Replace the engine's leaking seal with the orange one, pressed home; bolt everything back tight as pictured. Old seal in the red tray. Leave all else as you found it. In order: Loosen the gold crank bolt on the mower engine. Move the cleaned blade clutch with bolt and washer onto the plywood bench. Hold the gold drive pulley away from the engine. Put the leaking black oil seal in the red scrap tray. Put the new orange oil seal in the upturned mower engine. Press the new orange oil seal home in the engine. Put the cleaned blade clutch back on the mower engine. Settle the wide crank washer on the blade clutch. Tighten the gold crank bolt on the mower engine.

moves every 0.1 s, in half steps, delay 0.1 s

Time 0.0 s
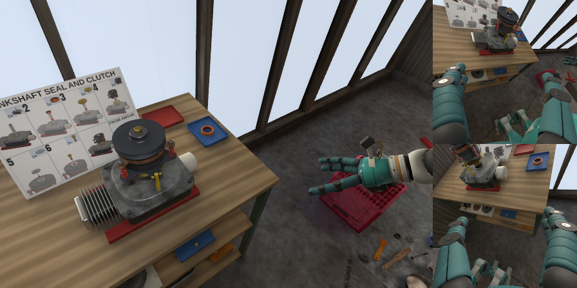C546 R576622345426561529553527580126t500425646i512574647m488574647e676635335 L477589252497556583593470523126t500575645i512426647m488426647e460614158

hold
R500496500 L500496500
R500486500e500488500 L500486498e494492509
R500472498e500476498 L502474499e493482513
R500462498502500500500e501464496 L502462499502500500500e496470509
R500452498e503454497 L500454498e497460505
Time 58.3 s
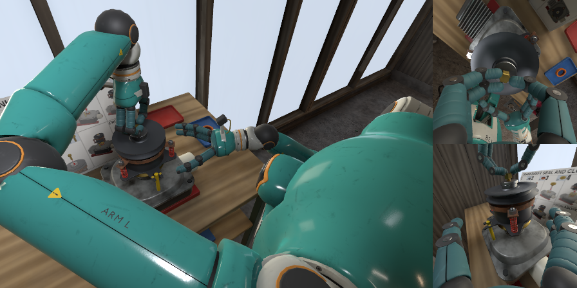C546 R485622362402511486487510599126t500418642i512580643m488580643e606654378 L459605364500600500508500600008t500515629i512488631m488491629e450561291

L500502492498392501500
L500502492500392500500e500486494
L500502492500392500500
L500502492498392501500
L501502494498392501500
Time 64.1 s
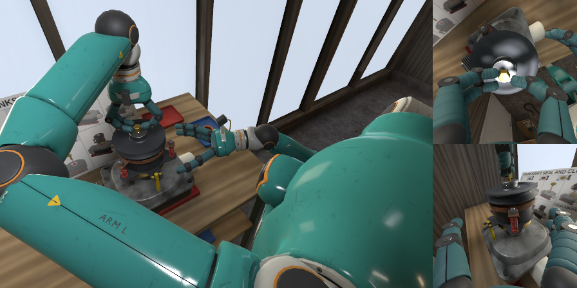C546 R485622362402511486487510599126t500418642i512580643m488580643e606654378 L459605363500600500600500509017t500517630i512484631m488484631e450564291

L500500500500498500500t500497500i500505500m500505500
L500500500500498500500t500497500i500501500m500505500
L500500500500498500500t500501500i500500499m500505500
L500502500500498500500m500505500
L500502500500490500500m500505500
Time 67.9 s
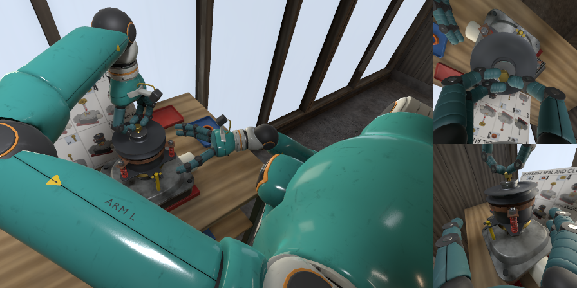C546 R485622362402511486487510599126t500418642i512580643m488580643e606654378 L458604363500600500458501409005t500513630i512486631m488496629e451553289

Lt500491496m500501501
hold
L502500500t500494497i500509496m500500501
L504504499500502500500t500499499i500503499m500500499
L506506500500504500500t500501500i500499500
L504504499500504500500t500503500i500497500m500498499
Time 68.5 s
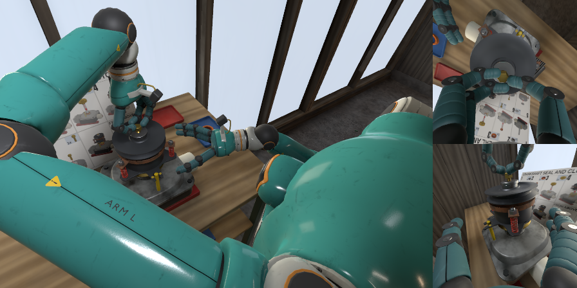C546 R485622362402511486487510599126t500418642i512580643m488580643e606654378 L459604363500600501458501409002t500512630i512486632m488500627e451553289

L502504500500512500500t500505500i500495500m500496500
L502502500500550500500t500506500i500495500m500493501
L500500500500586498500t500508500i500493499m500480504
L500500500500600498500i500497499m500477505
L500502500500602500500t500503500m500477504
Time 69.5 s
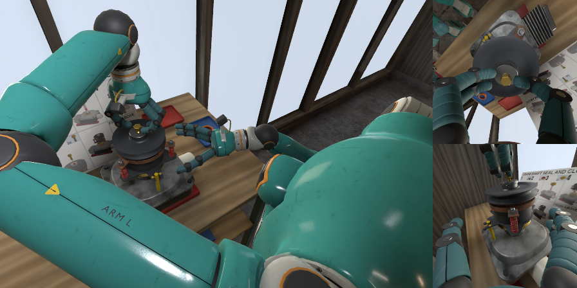C546 R485622362402511486487510599126t500418642i512580643m488580643e606654378 L459605363500600500402500519029t500522629i512479631m488474631e450558290

L500500500500604500500
L500500500502604500500
L500500500502604499500
L500500500500604500500
L500500500500604500500
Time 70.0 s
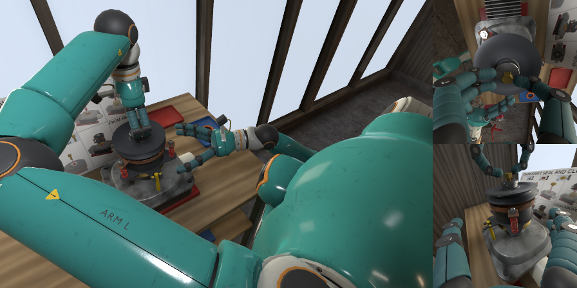C546 R485622362402511486487510599126t500418642i512580643m488580643e606654378 L459605363500600500461500592026t500522630i512479631m488479631e450560290

L500500502500604500500
L500500500500594498500
L500500500500556500500
L500500500
L500500500500502500500
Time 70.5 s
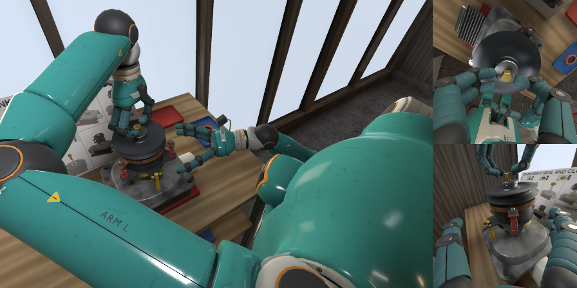C546 R485622362402511486487510599126t500418642i512580643m488580643e606654378 L459605363500600499542501591026t500522630i512479631m488479631e450562291

hold
L500500500
Lt500497500i500506499m500505500
hold
L500500500500498500500t500497500m500505500
Lt500497500i500505500m500505500
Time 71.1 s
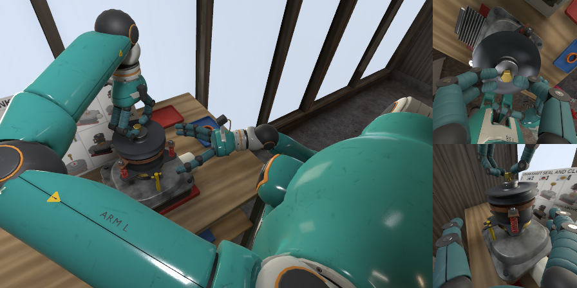C546 R485622362402511486487510599126t500418642i512580643m488580643e606654378 L459605363500600499542501591021t500520630i512483631m488482631e450562291

L500500500500498500500t500497500i500505500m500505500
L500500500500496500500t500502500i500505500m500505500
Li500505500m500505500
L498500500500498500500i500505500m500505500
L500500500500498500500i500499500m500505500
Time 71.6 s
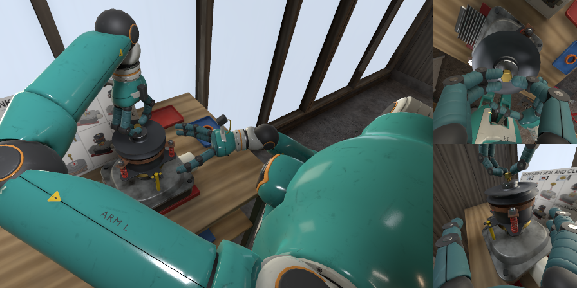C546 R485622362402511486487510599126t500418642i512580643m488580643e606654378 L459605363500600499540501592014t500520630i512489631m488489631e450562291

L500500500500498500500i500499500m500505500
L502500500500498500500t500495499i500502499m500501499
Lt500492497i500505498m500502498
L500500500500488500500t500490496i500508497m500504497
L500500500500454500500t500494498i500507497m500502499
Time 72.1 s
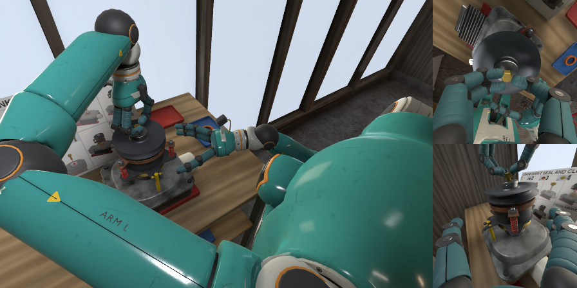C546 R485622362402511486487510599126t500418642i512580643m488580643e606654378 L459605363500600499539501592009t500518629i512490631m488494630e450562291

L500502500500420500500
L499502498500404502500t500494497i500508496
L499502498500402502500t500493496i500509495m500501499e501486496
R500500500 L499502498498404500500t500492496i500509495m500502499
L499502498498402500500t500491495i500510494m500502498
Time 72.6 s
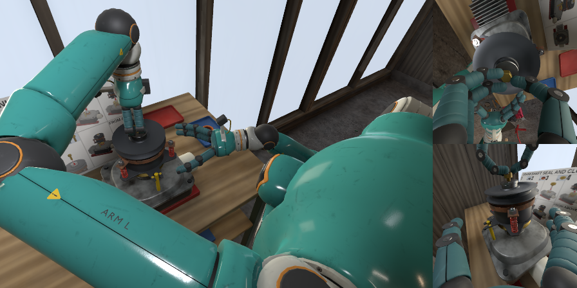C546 R485622362402511486487510599126t500418642i512580643m488580643e606654378 L459605363500600500471500596007t500517630i512490631m488496629e450560290

L499500498500402500500
L497500495500402500500
L498498493498402500500m500501500
L498498493498402501500
L498498493498402501500
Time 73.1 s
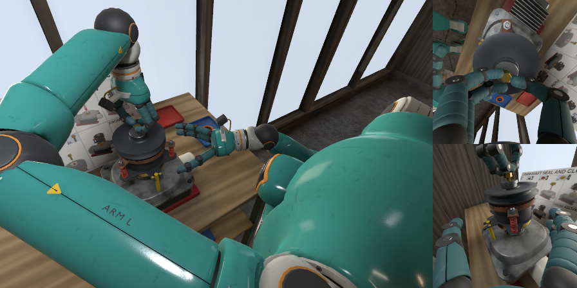C546 R485622362402511486487510599126t500418642i512580643m488580643e606654378 L459604364501600500406501535007t500517630i512490631m488497627e450558290

L498496491500404500500
L500496492500404500500
L501496496500412500500t500491496i500509497m500504499
L502500500500446500500m500504499
Lt500496499i500503500m500504499
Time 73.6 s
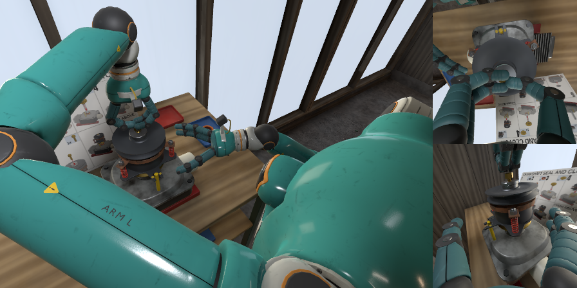C546 R485622362402511486487510599126t500418642i512580643m488580643e606654378 L459604362500600500414501450000t500509625i512499627m488498628e451555289

Lt500496499i500503499
Lt500495499i500503499m500503499
hold
Lt500497499i500502499m500502499
Lt500503500i500495500m500495500
L500500500500502500500t500511503i500485502m500485502
Lt500514503i500481502m500481502
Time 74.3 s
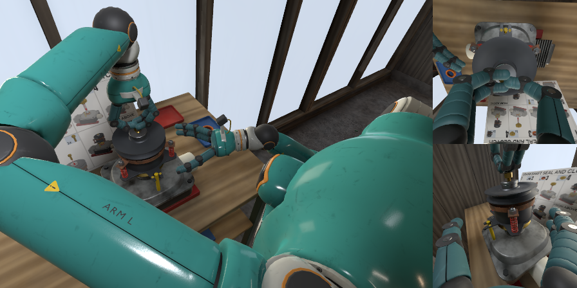C546 R485622362402511486487510599126t500418642i512580643m488580643e606654378 L459604363500600500418501443000t500508627i512499628m488499629e451555289

L500500500500518500500
L500500500500556500500i500491501m500491501
L500500500500588500500
L500500500500598498500t500501500
L500502500500600498500
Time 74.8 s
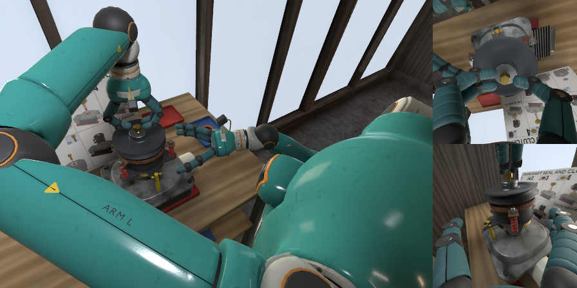C546 R485622362402511486487510599126t500418642i512580643m488580643e606654378 L459604363500600500403500478025t500521630i512480630m488480631e451556289

L500502500500600500500
L500500500502600500500
L500500500500600498500
L500500500500602498500
L500500500500602500500
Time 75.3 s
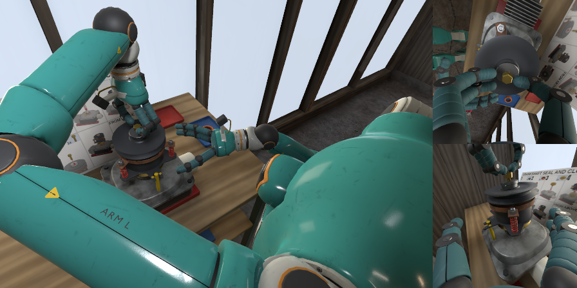C546 R485622362402511486487510599126t500418642i512580643m488580643e606654378 L459604363501600500425501566026t500522630i512479631m488479631e450559290

L500500500502600500500
L501500502502600500500
L500500500500600500500
L500500500500602500500
L500500500500600498500
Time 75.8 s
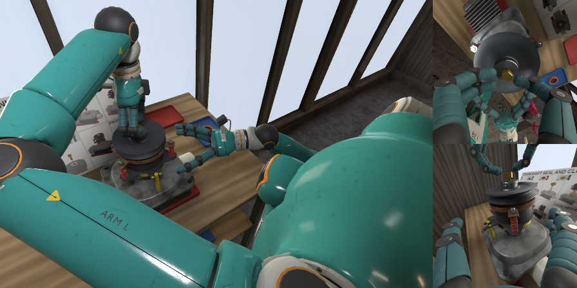C546 R485622362402511486487510599126t500418642i512580643m488580643e606654378 L459604363500600499510501600026t500522630i512479631m488479631e450561291

L500500500500600498500
L500500500500600500500
L500500500500600500500
L500500500500602498500
L500500500500602498500
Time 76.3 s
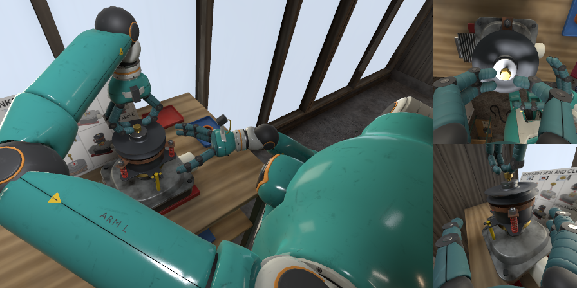C546 R485622362402511486487510599126t500418642i512580643m488580643e606654378 L459604363499600499586501550026t500522630i512479631m488479631e450563291

L500500500502600500500e499490496
L500500500502600500500e500480492
L500498498500584500500
L500500500500546500500
hold
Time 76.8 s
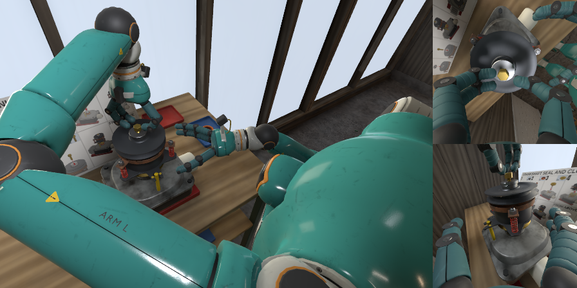C546 R485622362402511486487510599126t500418642i512580643m488580643e606654378 L459604363499600500593501464026t500522630i512479631m488479631e450561290

L500500500
L500498500500500500500
hold
hold
hold
hold
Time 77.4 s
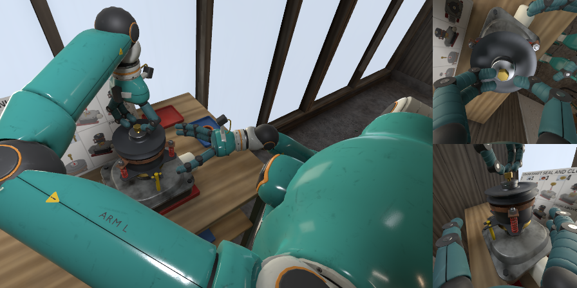C546 R485622362402511486487510599126t500418642i512580643m488580643e606654378 L459604363499600500591501458026t500522630i512479631m488479631e450561290

hold
L501506502500534498500
L503512505500562498500
L501510502500546500500
hold
L500500500500502500500
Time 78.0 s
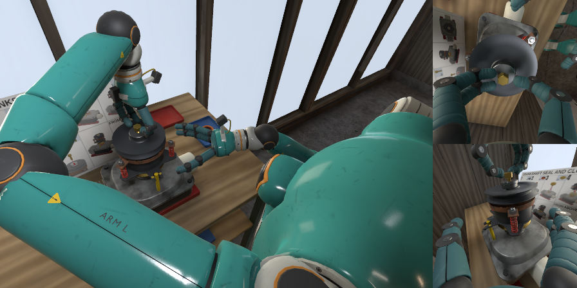C546 R485622362402511486487510599126t500418642i512580643m488580643e606654378 L460605363499600500574501432026t500522630i512479631m488479631e450563291

hold
Lt500495500i500504500m500504500
Lt500494500i500505500m500505500
L500500500500498500500i500505500m500505500
Lt500497500i500505500m500505500
L500500500500498500500t500498500i500505500m500505500
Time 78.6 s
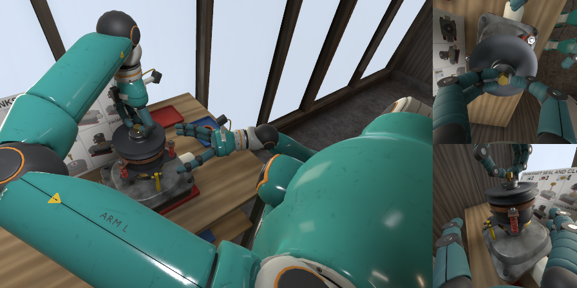C546 R485622362402511486487510599126t500418642i512580643m488580643e606654378 L460605363500600500574501433016t500517630i512483631m488483631e450563291

L500500500500496500500t500497500i500505500m500500499
Lt500497499i500505500m500499499
L502500499500498500500t500496499i500505500
L500500498500498500500t500501500i500505500
L500500500500498500500i500506499
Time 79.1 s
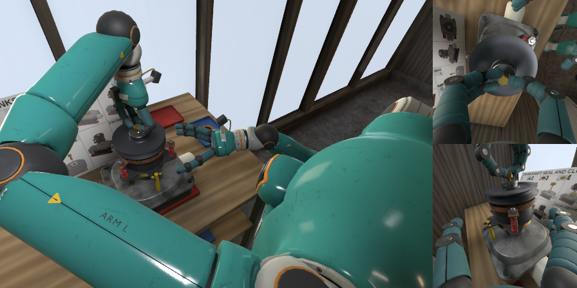C546 R485622362402511486487510599126t500418642i512580643m488580643e606654378 L460605363500600500576501435010t500513630i512489631m488484631e450563291

L500500500500490500500t500501500i500504499
L500500498500452500500t500496498i500503498m500503499
L500500498498412501500t500492496i500505496m500505498
L499500498498394501500t500491495i500507495m500507497
L499500498500390502500
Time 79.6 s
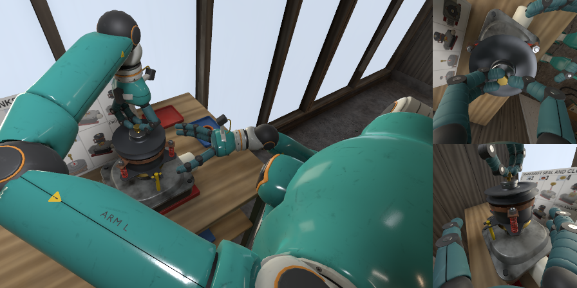C546 R485622362402511486487510599126t500418642i512580643m488580643e606654378 L460605364499600500593501464008t500512629i512492631m488484630e450562291

L497502495500388500500t500493496i500504498m500510495
L497502495500386500500i500500501e500488494
L498502493498386501500t500493497i500497503m500512494
L498502493498388501500i500495505m500512494
L496502491500388500500
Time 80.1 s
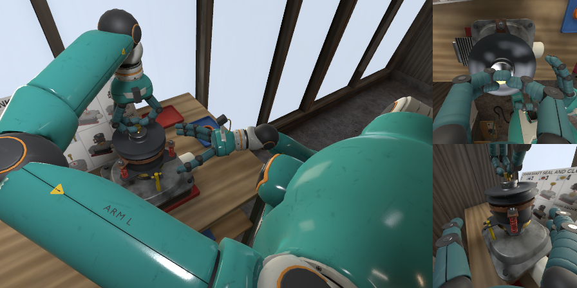C546 R485622362402511486487510599126t500418642i512580643m488580643e606654378 L460605364500600500579501562000t500510628i512501625m488484631e451560292

L494504490500386500500t500492496i500499501m500507497
L494506492498386501500i500501501m500502501
L492506492498388501500t500491495i500502500
L492504490498388501500
L490504489498386500500
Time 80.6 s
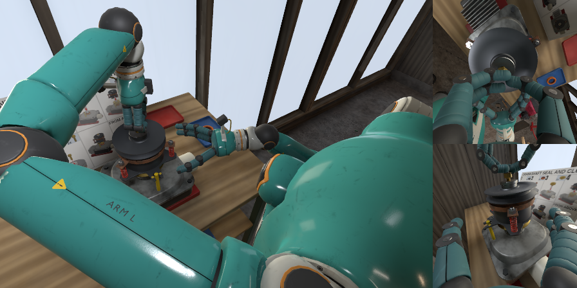C546 R485622363402511486487510599126t500418642i512580643m488580643e606654378 L461605365500600500488500599000t500510629i512501626m488494627e451558291

L489504487498386500500
L489502485498386501500e500484490
L488502481496386501500e501482488
L489500479496386501500t500489494i500502500m500502500
L491500477496386499500
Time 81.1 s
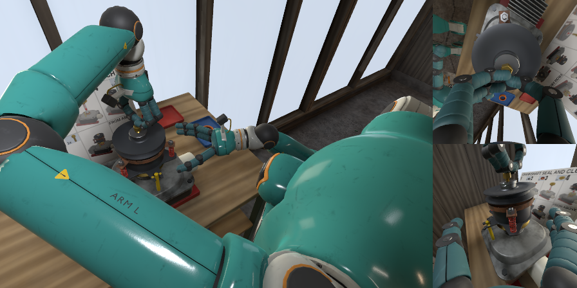C546 R485622363402511486487510599126t500418642i512580643m488580643e606654378 L461604366501600501408500540000t500510630i512501627m488495627e452554291

L494500474498394500500
L497500470498432501500t500490494m500502500
hold
L504500468496494499500
Lt500493495i500503499
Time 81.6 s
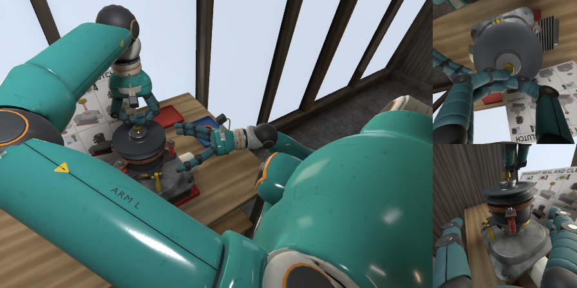C546 R485623363402511486487510599126t500418642i512580643m488580643e606654378 L459604367500600502404501471000t500505629i512499628m488496628e452552291

hold
Lt500494495
Li500502499
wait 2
L504500474i500503499
L504500483
L503500488
L501500496
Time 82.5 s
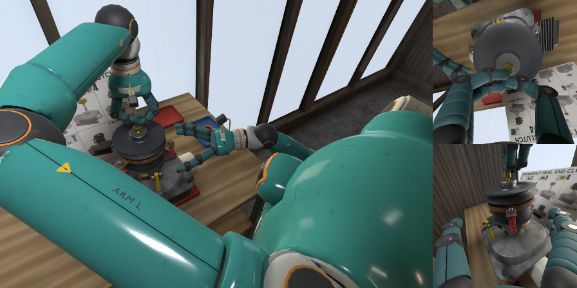C546 R485622363402511486487510599126t500418642i512580643m488580643e606654378 L459604367501600501405501470000t500504630i512498628m488496628e453552292

L500500498
L500498502
L500494502
L500490502t500495496i500503499
L500488502t500494495
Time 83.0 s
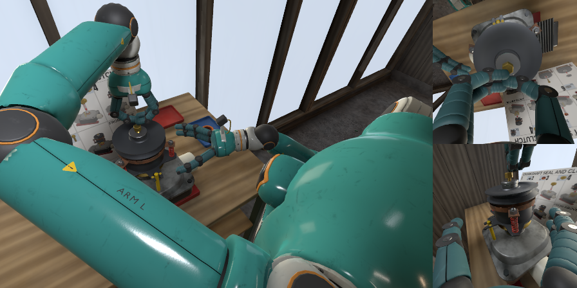C546 R485622362402511486487510599126t500418642i512580643m488580643e606654378 L459604368501600500405501470000t500504629i512498629m488496628e454553294

L500488502i500504498
hold
L500496500
R500500500 L500500500m500503499
Lt500494496i500503499m500502499
Lt500498498i500501500m500499501
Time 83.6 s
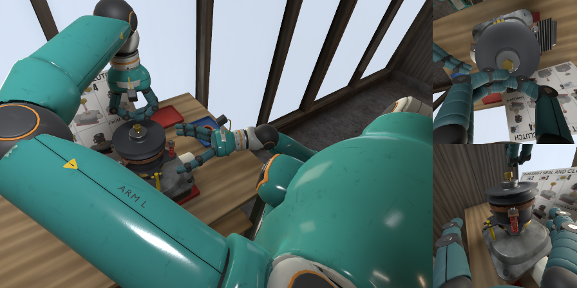C546 R485622362402511486487510599126t500418642i512580643m488580643e606654378 L458601368501600500405501470000t500504629i512498628m488496628e454552294

Lt500501500i500498502m500497502
Li500498501
Lt500500499
L500500498500530500500t500502499i500497501m500497501
L501500496500574500500t500509501i500490502m500492501
L500500494500598500500t500515502i500484502m500487501
L500500494500602500500t500514500i500485500m500488500
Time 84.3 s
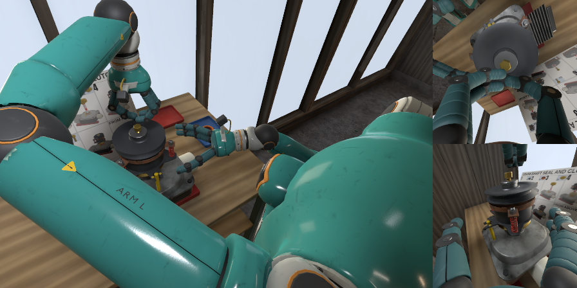C546 R485622362402511486487510599126t500418642i512580643m488580643e606654378 L459601368501600500400501505003t500511630i512492631m488489631e454552294

L499500496500602498500
L501500496500604498500
L501500494502604500500t500501500
L500500494502604500500
L500500494500604500500
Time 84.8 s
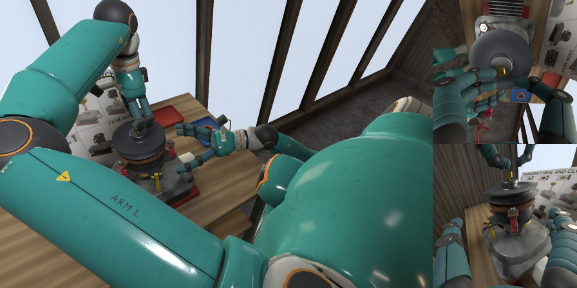C546 R485622362402511486487510599126t500418642i512580643m488580643e606654378 L459602366500600500448500585026t500522629i512479630m488479630e452555293

L501500494500602500500
L501500494500602498500
L500500494500604498500
L500500494500604500500
L501500496502604500500
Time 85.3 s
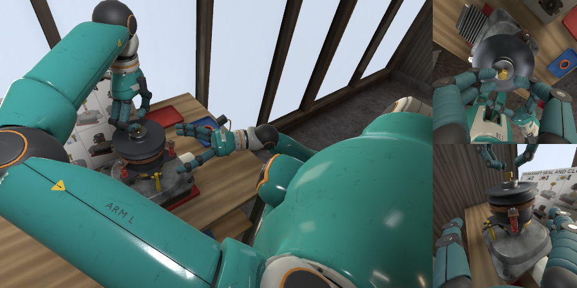C546 R485622362402511486487510599126t500418642i512580643m488580643e606654378 L459602364500600500541500591026t500522630i512479630m488479630e451558292

L501500496500604498500
L500500494500602498500
L501506496500572500500
L500514498500530500500
L500516500
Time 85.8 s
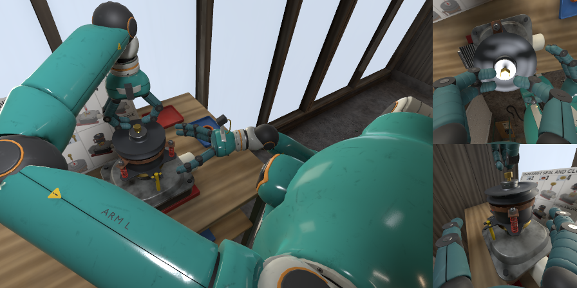C546 R485622362402511486487510599126t500418642i512580643m488580643e606654378 L459602363500600500594500533026t500522630i512479630m488479630e450560291

L500514500
L500510500
L500506500
L500504500
hold
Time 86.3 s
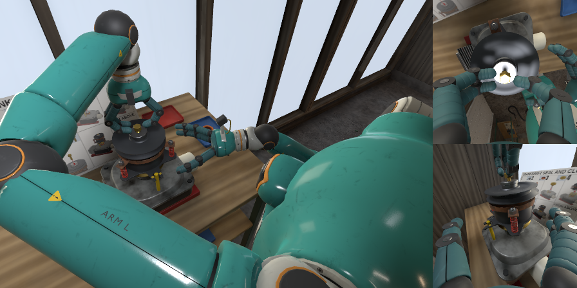C546 R485622362402511486487510599126t500418642i512580643m488580643e606654378 L459605363500600500594500533026t500522630i512479630m488479630e450562291

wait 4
Lt500494500i500504500m500505500
hold
L500500500500498500500i500504500m500505500
Lt500497499i500504500m500505500
L500500500500498500500t500502499i500504500m500505500
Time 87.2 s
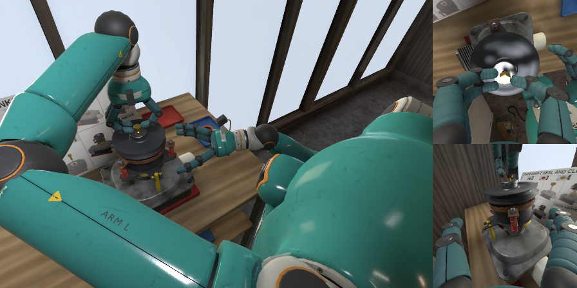C546 R485622362402511486487510599126t500418642i512580643m488580643e606654378 L459606363500600500594500534017t500517630i512483630m488484630e450562291

L500500500500496500500i500504500m500505500
Lt500503500i500504500m500505500
L500500500500498500500i500505500m500505500
Li500499500m500505500
L500500500500498500500i500499500m500505500
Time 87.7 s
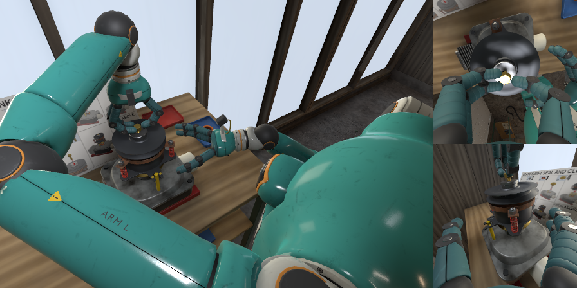C546 R485622362402511486487510599126t500418642i512580643m488580643e606654378 L459606363500600500593500536013t500519629i512487631m488490631e450562291

Lt500497499i500501499m500500499
L502500500500490500500t500494498i500504498m500502498
L502500500500452500500t500491496i500507497m500504496
L500500500500414500500i500507497m500505497e501486496
L500500500500396502500t500495498
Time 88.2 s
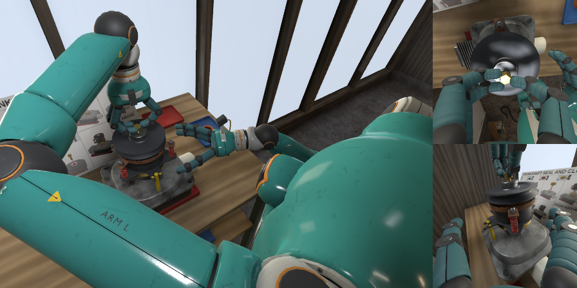C546 R485622362402511486487510599126t500418642i512580643m488580643e606654378 L459606363500600500586500551009t500516628i512488630m488492630e450562291

L500500502500392502500t500494497
L498502501500390500500t500493496i500507496
L498502500498390500500i500508496
L498504500498390501500t500493497
L496504499498390501500
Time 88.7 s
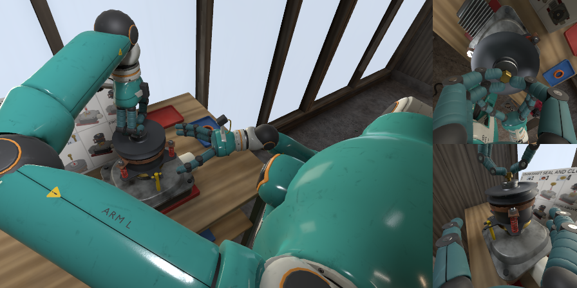C546 R485622362402511486487510599126t500418642i512580643m488580643e607654378 L459605363500600501504499600008t500516628i512488631m488493629e450559290

L495504497498390500500
L497506497498398500500i500508495m500501501
L497506495498436501500
L497506495500476500500
hold
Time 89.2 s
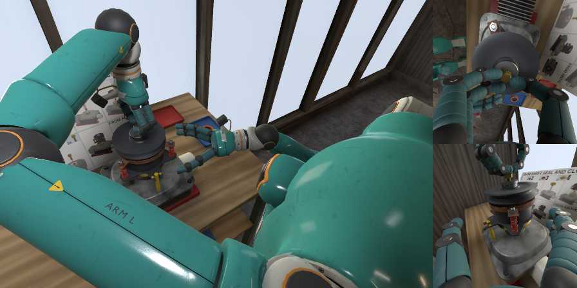C546 R485622362402511486487510599126t500418642i512580643m488580643e607654378 L459605364500600500426500567008t500516628i512488631m488494629e451557290

L497508497498500500500
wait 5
L498500500500500500500
hold
hold
hold
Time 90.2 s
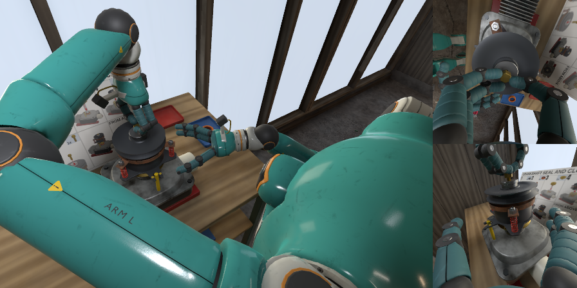C546 R485622362402511486487510599126t500418642i512580643m488580643e606654378 L459605364500600501424500566008t500515629i512488631m488493630e451557290

L500500500
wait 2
Lt500493496i500509494
Lt500495497i500506496m500502499
L499504498t500499499i500502499m500501500
L497506495500502500500t500501500i500499500m500499500
L497506495498502500500t500502500i500497500m500497500
L497506497498502500500t500504500i500495500m500496500
Lt500505500i500495500m500494500
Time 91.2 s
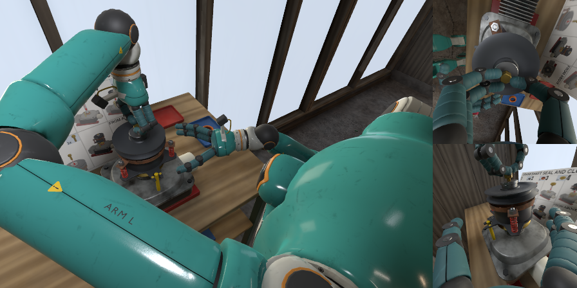C546 R485622362402511486487510599126t500418642i512580643m488580643e606654378 L459605363500600500425500566011t500517628i512487631m488492630e451557290

L498500500500502500500t500513501i500488500m500481501
L500498500500504500500t500517504i500481503m500470503
L500496500500512500500t500517510i500480508m500473508
L500486500500544500500t500510507m500485507
L500476500500578500500m500496504
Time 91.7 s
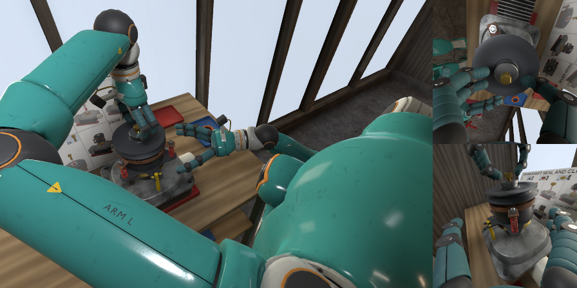C546 R485622362402511486487510599126t500418642i512580643m488580643e606654378 L459605363500600500432500573056t500536635i512466636m488462636e451557290

L500470500500592500500m500501502
L500474500500586498500m500502501
L500484500500552498500
Lt500501500
hold
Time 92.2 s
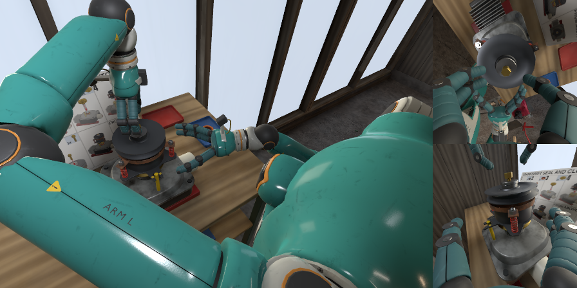C546 R485622362402511486487510599126t500418642i512580643m488580643e606654378 L459599363500600500490500599060t500538637i512462639m488462639e451556291

hold
Li500499500m500499500
Lt500511503i500489503m500489503
Lt500533503i500467504m500467504
Lt500548496i500449496m500449496
Lt500550485i500453489m500452489
Li500466485m500466485
